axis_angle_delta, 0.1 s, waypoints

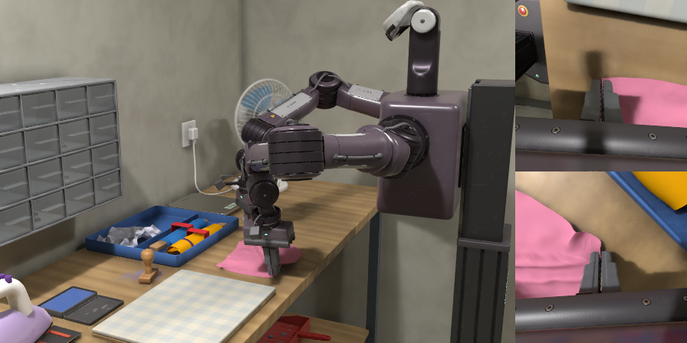R 493 36 841, 0 8 -100, 69 -73 -6, 2. L 340 232 841, -6 -17 -98, 100 2 -6, 2. Base. Camera -156 1450 1405, 39 -89 -24, -92 -40 -1

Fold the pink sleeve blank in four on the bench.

right position: -0.2 0.0 -0.1; rotation: -0.11 0.32 -0.94 1.2; gripper: 0.0
left position: 0.3 0.4 0.0; rotation: -0.12 -0.41 -0.90 1.5; gripper: 0.3
base: 0.1 0.0 0.0
